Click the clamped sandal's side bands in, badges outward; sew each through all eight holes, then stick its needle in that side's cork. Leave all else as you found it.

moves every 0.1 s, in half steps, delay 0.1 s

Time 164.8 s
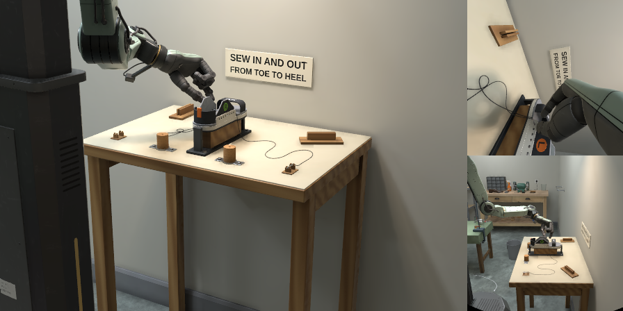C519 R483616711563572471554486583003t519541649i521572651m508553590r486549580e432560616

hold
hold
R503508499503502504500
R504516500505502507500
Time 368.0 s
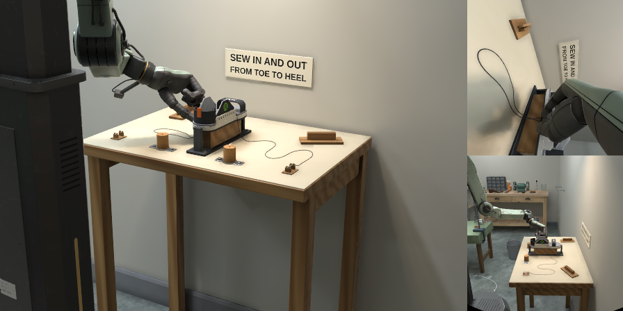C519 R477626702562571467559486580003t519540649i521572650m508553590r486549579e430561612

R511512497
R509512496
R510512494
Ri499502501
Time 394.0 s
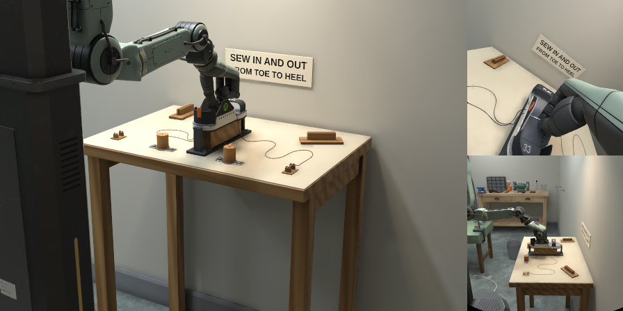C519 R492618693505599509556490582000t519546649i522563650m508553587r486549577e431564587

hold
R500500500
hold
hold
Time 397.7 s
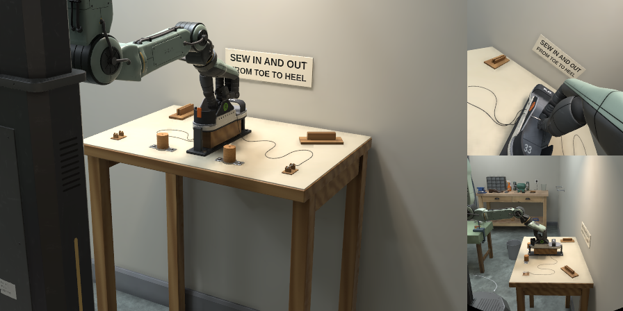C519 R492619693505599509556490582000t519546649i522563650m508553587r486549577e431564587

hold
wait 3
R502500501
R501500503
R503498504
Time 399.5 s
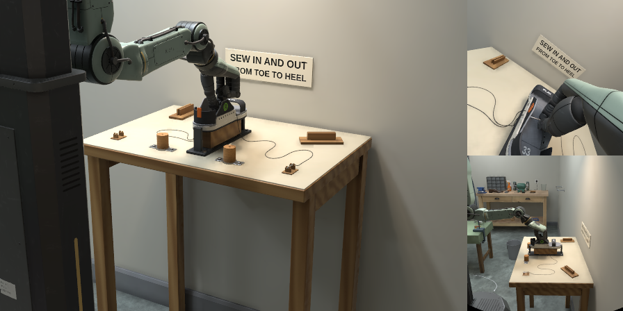C519 R492618693505599509556490582000t519546649i522563650m508553587r486549577e431564587

R498500492504500497500
R496500491
R494498490
R494500490
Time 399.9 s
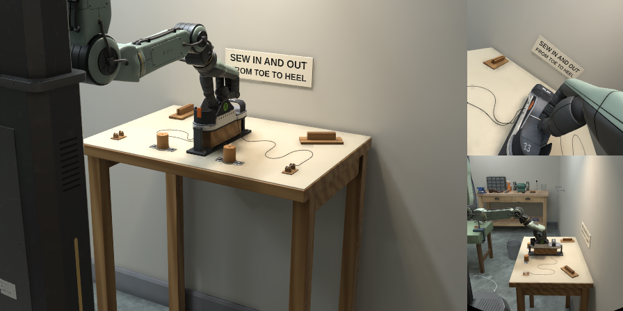C519 R492618692506599511556488582000t519546649i522563650m508553587r486549577e430564585

R496500491
R499500497
R503500504
hold
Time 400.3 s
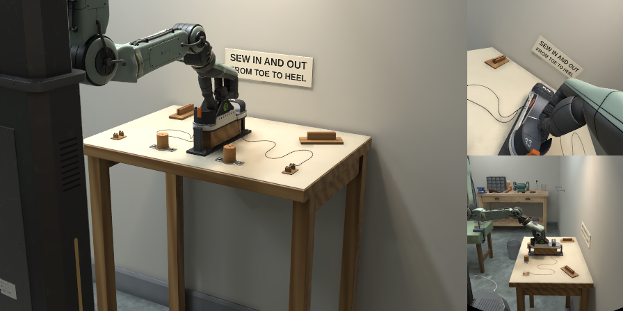C519 R492618690506599511556488582000t519546649i522563650m508553587r486549577e429564584

R501500503
hold
hold
hold
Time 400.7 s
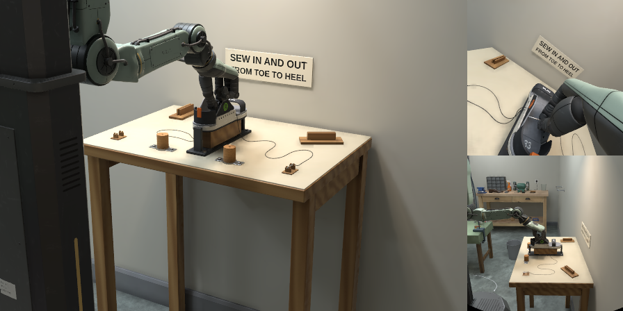C519 R492618691506599511556488582000t519546649i522563650m508553587r486549577e430564584

hold
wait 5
R497498501
hold
R497500501
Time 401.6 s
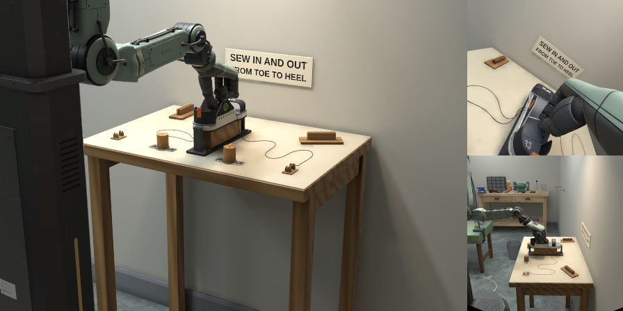C519 R491618691506599511556488582000t519546649i522563650m508553587r486549577e430564584

R496500503
R496500503
R496500503
hold
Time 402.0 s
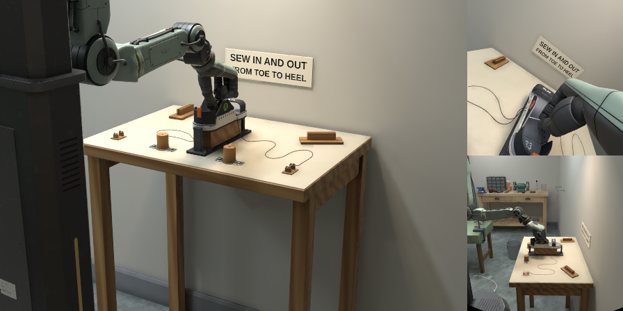C519 R491618691506599511556488582000t518546649i522563650m508553587r486549577e430564584

hold
Rt503504499i500496499m500500499r500500499
hold
hold
R500500500
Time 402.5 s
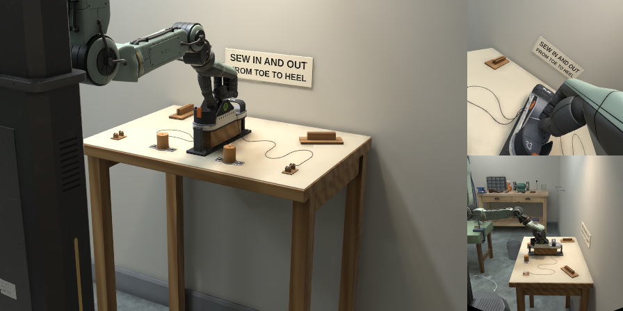C519 R491618691506599511556488582000t518547649i522564651m508553586r486549577e430564584

R501500498
R501500498
R503500499
hold
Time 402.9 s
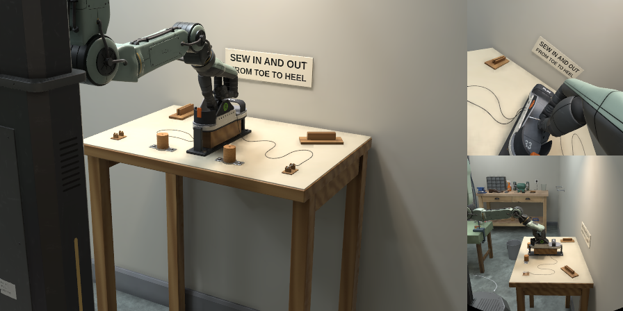C519 R491618691506599511556488582000t519547649i522563651m508553586r486549576e430564584

hold
hold
hold
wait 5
R498498499
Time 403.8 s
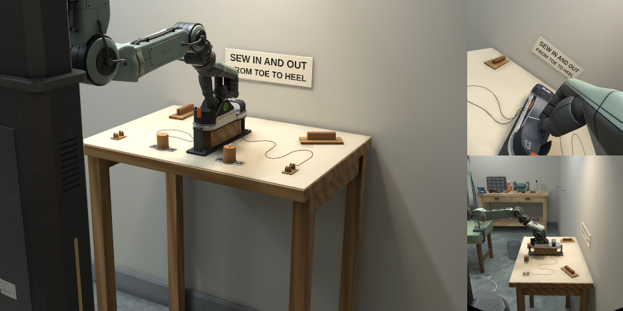C519 R492618691506599511556488582000t519546649i522563651m508553586r486549576e430564584

hold
hold
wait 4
R499498502
hold
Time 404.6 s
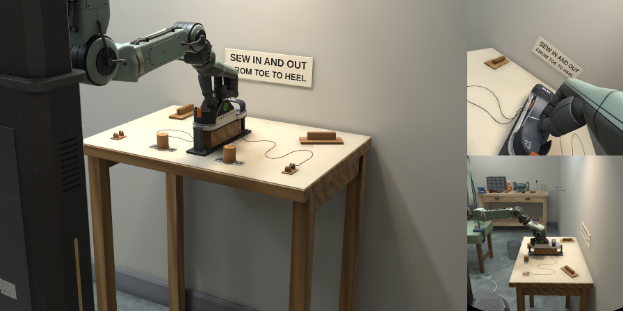C519 R491618691506599511556488582000t519546649i522563651m508553586r486549576e430564584

R497500501
R497500501
R497500501
hold
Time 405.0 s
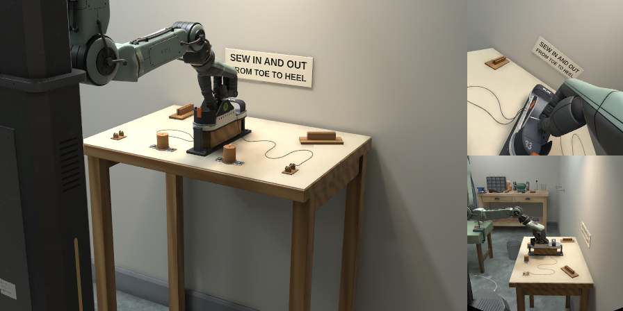C519 R491617691506599511556488582000t519546649i522563651m508553586r486549576e430564584

hold
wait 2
R499500502
hold
hold
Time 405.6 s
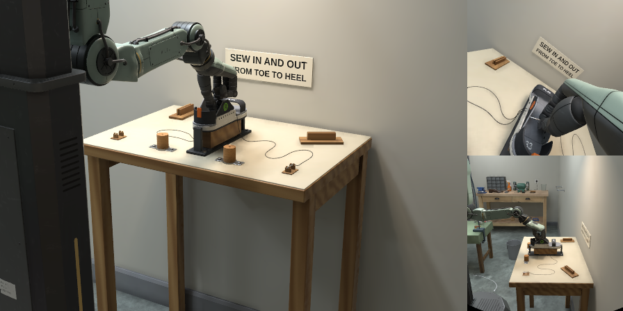C519 R491617691506599511556488582000t519546649i522563651m508553586r486549576e430564584

hold
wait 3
R497500501
hold
R497500501
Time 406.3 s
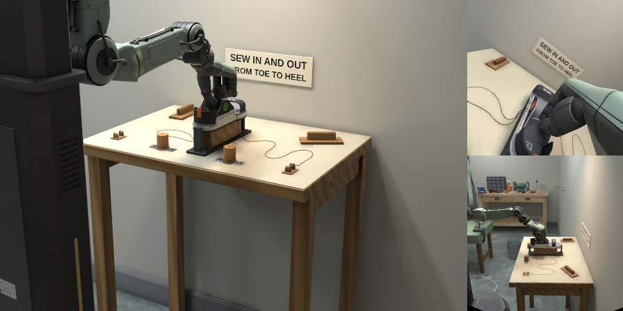C519 R490617692506599511556488582000t519546649i522563651m508553586r486549576e430564584

hold
hold
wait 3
R500502500
R500504500
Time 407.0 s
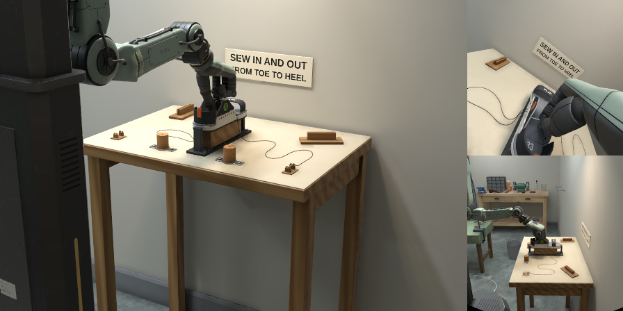C519 R490617692506599511556488582000t519546649i522563651m508553586r486549576e430564584

R498504499
R498504499
hold
hold
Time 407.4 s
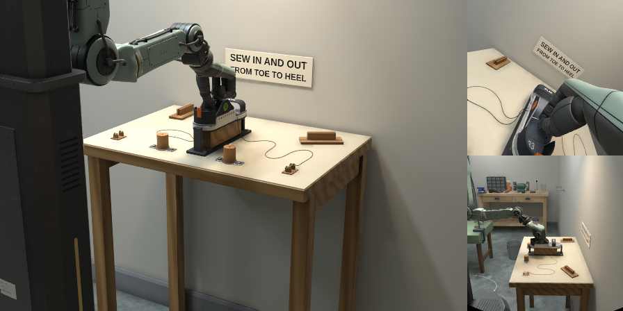C519 R490618692506599511556488582000t519546649i522563651m508553586r486549576e429564584

hold
R499500502
R496502503497500501500
R494502503
R494502503
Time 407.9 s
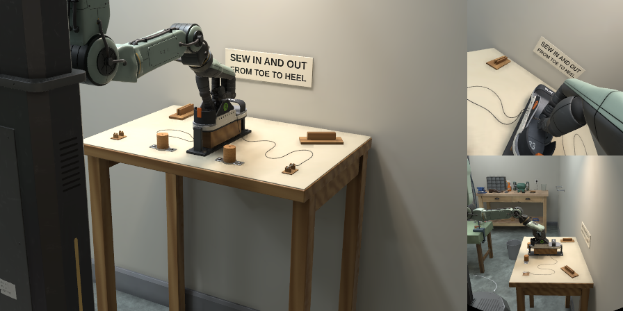C519 R490619692506599510556488582000t519546649i522563651m508553586r486549576e430564584

hold
hold
hold
hold
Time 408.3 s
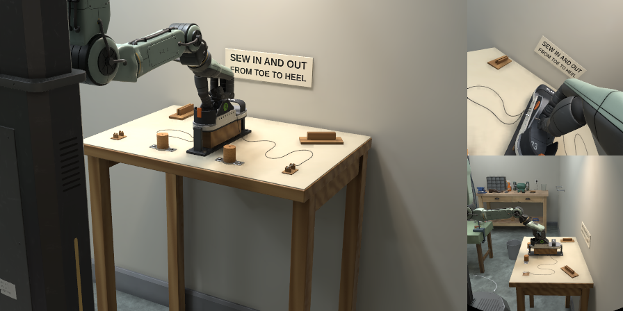C519 R489619692505599510556489582000t519546649i522563651m508553586r486549576e430564584

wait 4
R496500503
R493502505
R490502506497498501500
R490502506
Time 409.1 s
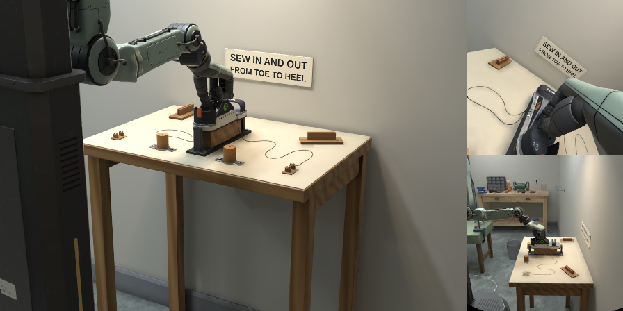C519 R488619693505599510556489582000t519546649i522563651m508553586r486549576e430564584

R495502504497500501500
hold
hold
hold
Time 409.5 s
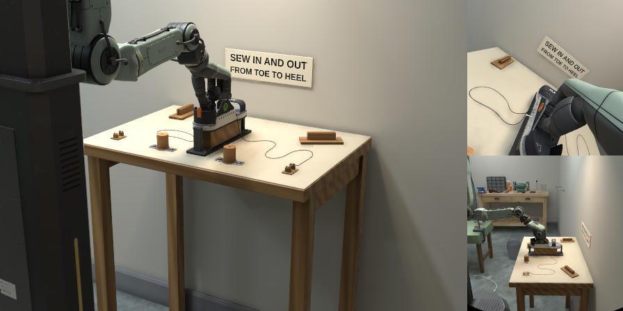C519 R487619693505600508556491582000t519546649i522563651m508553586r486549576e430564585

hold
hold
hold
hold
R497500501499502502500
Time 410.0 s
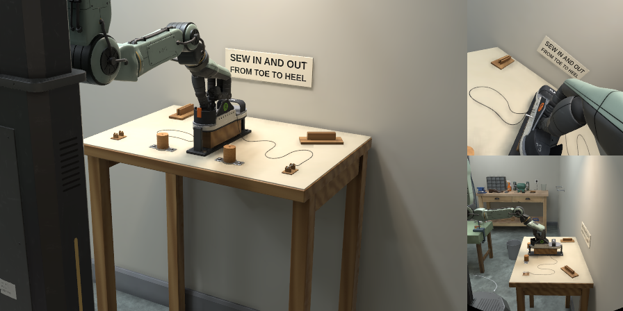C519 R487619693505600508556491583000t519546649i522563651m508553586r486549576e430564585

R496500503
R496500503500500500500
hold
Rt501503499i501497499
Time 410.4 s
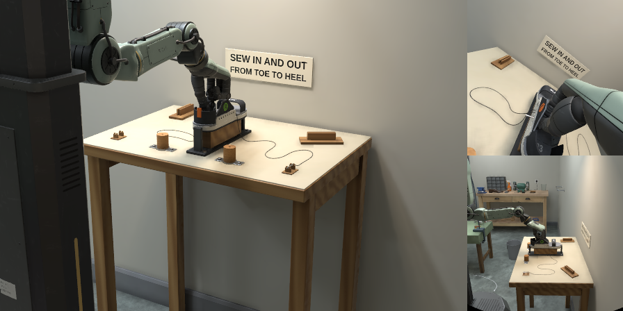C519 R486619694504600507556491582000t519546649i522563651m508553586r486549576e431564586

Rt500501500i500499500
Rt500499500i500501500
hold
Rt500499500i500501500
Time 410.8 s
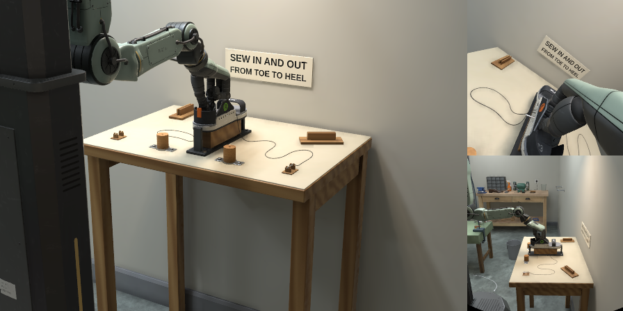C519 R486619694504600508556491582000t519545650i522564651m508553586r486549576e431564586

Ri500501500
Rt500497500i499503500
Rt500496500i499505500m500500501r500500501
Rt500498500m500500502r500500502
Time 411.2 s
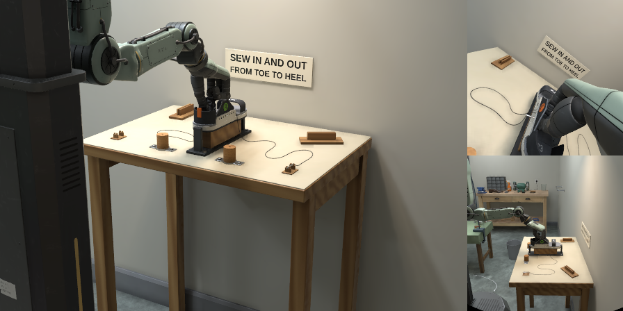C519 R486620694504600508556491582000t519544650i522565651m508553586r486549576e431564586

Rt501500499m500500503r500500503
hold
Rt501501499m500500502
hold
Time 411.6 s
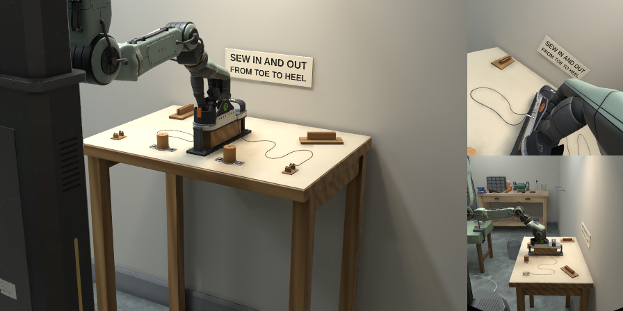C519 R486620694504600508556491582000t519542649i521569651m508553588r486549579e431564586

hold
hold
hold
hold
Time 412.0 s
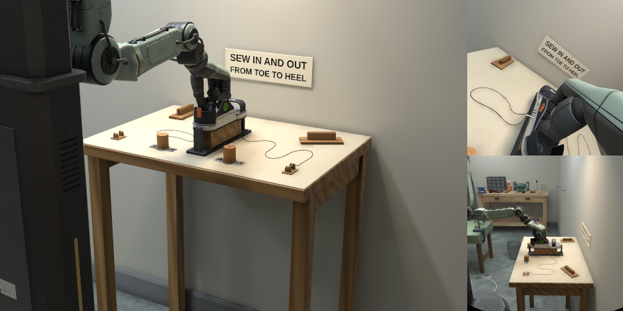C519 R486620694504600508556491582000t520543648i521570651m508553589r486549579e431564586

hold
hold
R503476499
R503450499
R494434503496500495500
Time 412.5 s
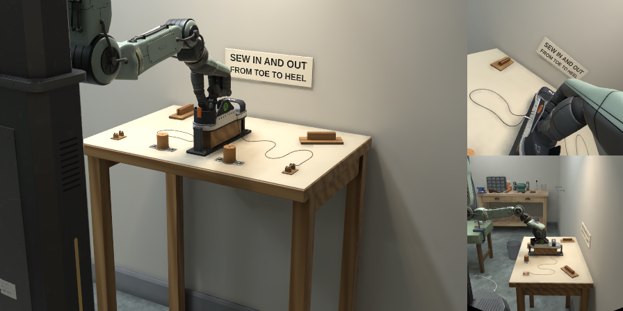C519 R486616694504600508556491582000t520543648i521570651m508553589r486549579e431564586

R481432510492500489500
R470458518487502482500
R466492520484504475500t500498500i500501499
R471512516482504470500i500502499
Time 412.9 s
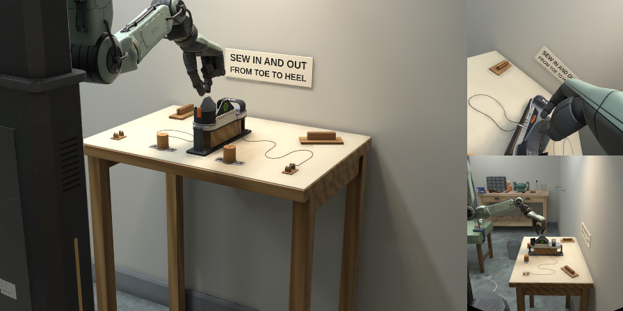C519 R482605696515599501556490582000t520543648i521570651m508553589r486549579e432564587

R478520511481502469500
R484524509481502469500t500499500
R484526507482504470500
R485526506481504472500
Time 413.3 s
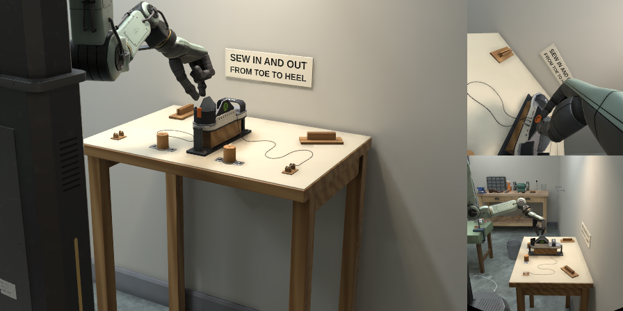C519 R478609697538591487556488582002t520541648i521571650m508553590r486549579e432564592

R487526507480502471500
R488528505482502470500
R488526505485504473500
R494514503490502485500
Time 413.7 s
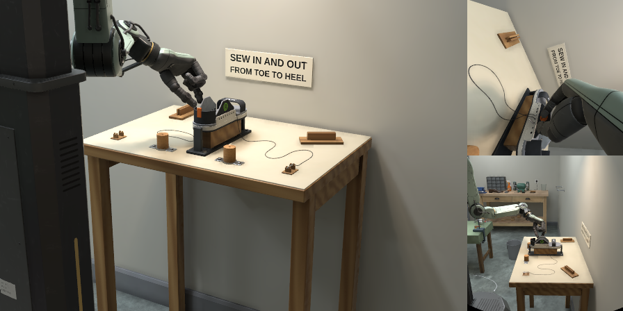C519 R476615698558578474555486582002t519541648i521571650m508553590r486549579e432564599

R497504501496500495500
hold
hold
hold
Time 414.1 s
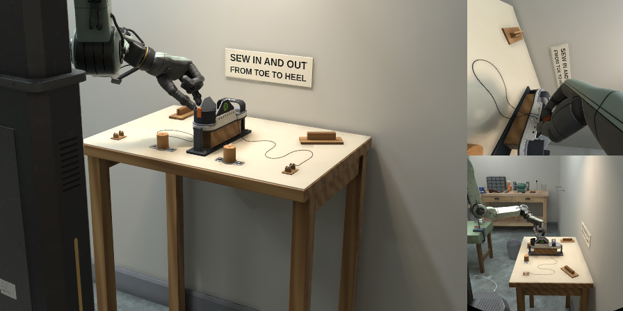C519 R476615698561574471555487582002t519541648i521571650m508553590r486549579e431563602

hold
hold
R503508499
R505518498
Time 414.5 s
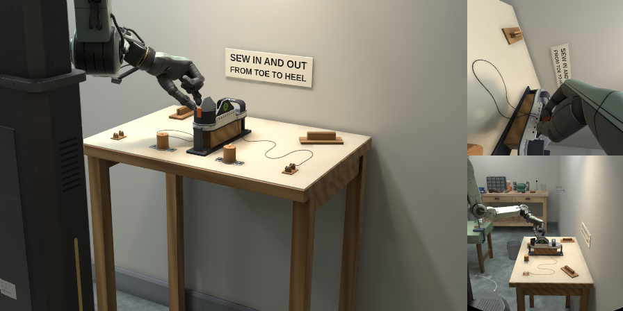C519 R476616698561574472555487582002t519541648i521571650m508553590r486549579e431563602

R505522498499500497500
R505520498
R503520499
R504520497500498500500
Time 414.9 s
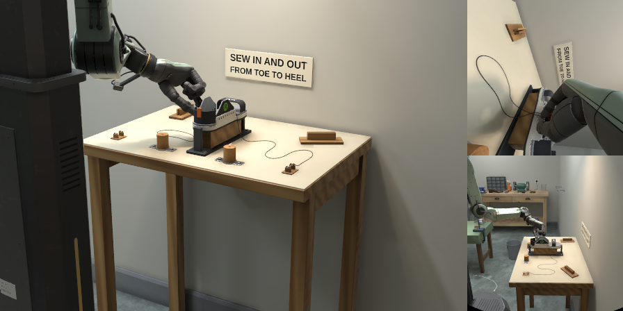C519 R477620698562573471555486582002t519541648i521571650m508553590r486549579e431563603

R503512499
hold
Ri500501500
Rt500501500m500500498r500500499
Rr500500498
Rm500500497
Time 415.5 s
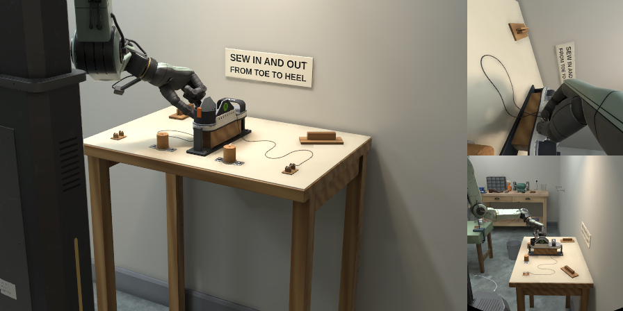C519 R477622698562573472554486583002t520541648i522572650m508553588r486549579e431563603

Rt500503500i500498500r500500498
R501502498t500503499m500500497r500501497
Rm500500497
Rt500502499i500498499m500500497r500501497
Rt500501500r500500498
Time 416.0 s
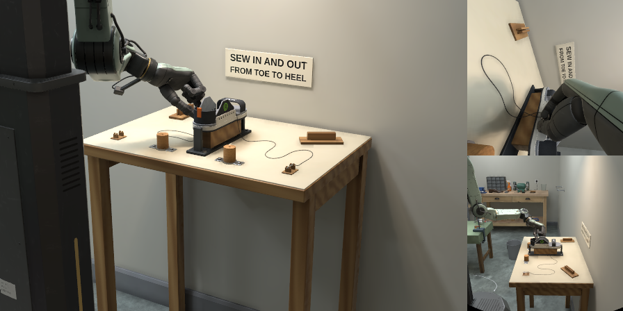C519 R477622698562573472554486583000t520544648i522570650m508553585r486549575e431563603

Ri500499500
Rm500500499
Rt500501500i500499500
Rm500500499
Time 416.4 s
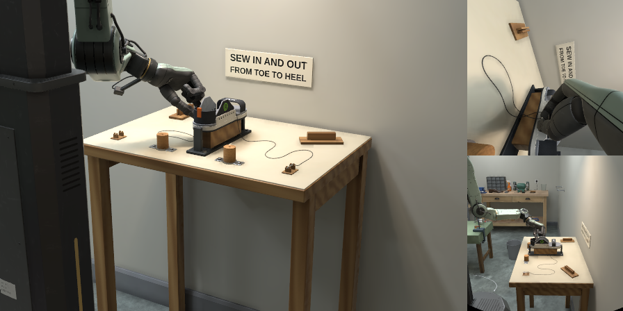C519 R477623698562573472554486583000t520545648i522569649m508553583r486549573e431563603

hold
hold
hold
Rt499501500r500500499
Rt499502500i500499500m500500499
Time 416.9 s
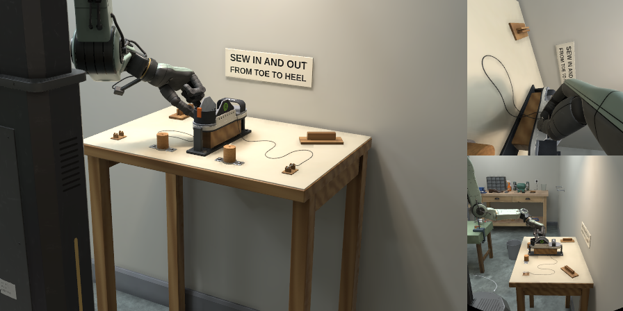C519 R477623698562573472554486583000t520545648i522568649m508553582r486549573e431563603

Rm500500498r500501498
Ri500499500
Rt499502499i500498500
hold
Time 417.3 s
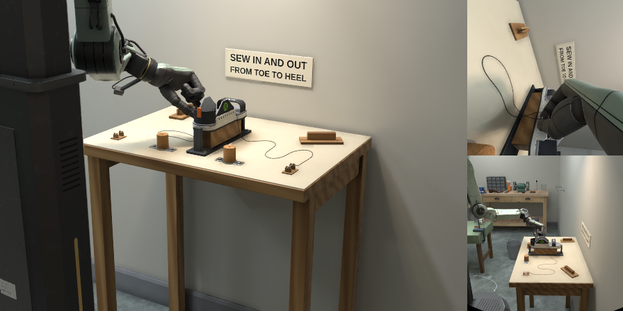C519 R477623698562573472554486583000t520546648i522567649m508553581r486550571e431563603

Rt499503499
Rt500501500i500499500
Rm500500501r500499501
hold
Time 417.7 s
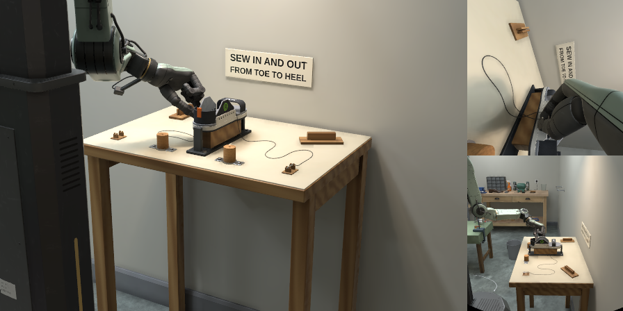C519 R477623698562573472554486583000t520546648i522566649m508553580r486550571e431563603

Rt499502500
R498502499m500500501r500500501
hold
hold
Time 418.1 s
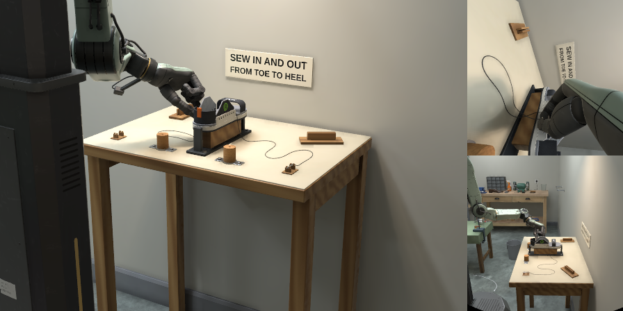C519 R477623698562573472554486583000t520547648i522567650m508553581r486549572e431563603

Rt500502499i500498499
hold
hold
Ri500498500
